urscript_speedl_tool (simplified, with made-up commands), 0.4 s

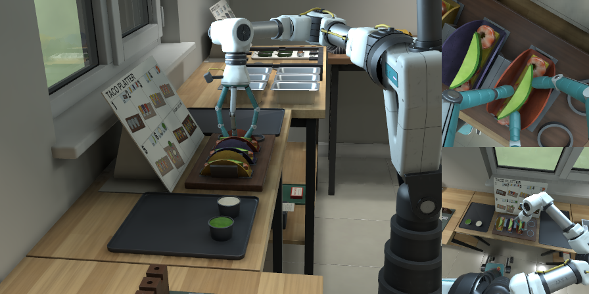R 19 550 1507, -4 99 -17, 18 17 97, 35, tips 0 -9 200, 27 15 200, -28 15 200. Camera 614, -2 36 93, 100 4 0

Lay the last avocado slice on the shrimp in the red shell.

speedl(in_tool([0.000, 0.000, 0.000, 0.00, 0.00, 0.00]), a=5)
rq_move(189)
set_thumb([0.000, -0.016, 0.002])
set_index([0.010, 0.007, 0.001])
set_middle([-0.012, 0.010, 0.001])
